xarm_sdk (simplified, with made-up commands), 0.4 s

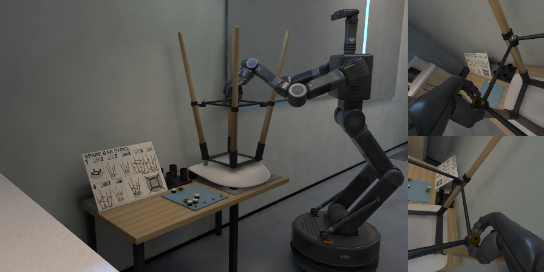R 664 -177 1046, -1 -4 -100, 97 22 -2, 28, tips 15 26 124, 24 69 125, 6 70 125, -10 40 63, -22 39 57. L 632 167 1047, -1 3 -100, -94 -33 0, 27, tips 17 -27 124, 24 -69 125, 6 -69 124, -10 -40 63, -21 -39 58. Base. Camera 554 2115 1266, 12 -97 -21, -99 -13 0
right.set_servo_cartesian([663.6, -177.1, 1046.2, -179.0, 2.2, 102.9])
right.set_gripper_position(248)
right.move_thumb(15.3, 26.4, 123.8)
right.move_index(23.9, 68.9, 124.9)
right.move_middle(6.0, 70.0, 125.3)
right.move_ring(-10.0, 40.3, 63.0)
right.move_little(-21.5, 39.4, 57.1)
left.set_servo_cartesian([631.6, 167.2, 1046.6, 179.9, 1.7, -70.8])
left.set_gripper_position(237)
left.move_thumb(16.7, -27.4, 123.6)
left.move_index(24.1, -68.9, 125.2)
left.move_middle(5.7, -69.5, 124.5)
left.move_ring(-9.7, -40.1, 63.2)
left.move_little(-21.2, -39.2, 57.6)
base.move(0.0, 0.0, 0.0)

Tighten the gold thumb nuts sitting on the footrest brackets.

right.set_servo_cartesian([665.6, -178.0, 1046.8, -179.2, 1.8, 120.4])
right.set_gripper_position(63)
right.move_thumb(17.2, 48.4, 117.3)
right.move_index(22.4, 58.5, 122.4)
right.move_middle(6.0, 58.1, 121.2)
right.move_ring(-10.0, 40.7, 63.1)
right.move_little(-20.6, 39.3, 57.0)
left.set_servo_cartesian([632.5, 165.5, 1047.4, 180.9, 2.0, -53.6])
left.set_gripper_position(202)
left.move_thumb(15.8, -32.7, 122.6)
left.move_index(23.3, -65.5, 124.7)
left.move_middle(6.2, -66.1, 124.1)
left.move_ring(-9.7, -40.0, 66.2)
left.move_little(-21.2, -39.2, 59.6)
base.move(0.1, 0.1, 0.0)
